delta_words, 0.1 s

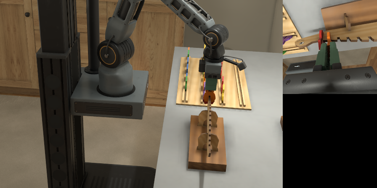R 264 723 1478, 0 100 1, -12 1 -99, 6. Base. Camera 888, 1 46 89, 100 -2 0

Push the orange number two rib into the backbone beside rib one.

R down 13 tipaway 0 close 6
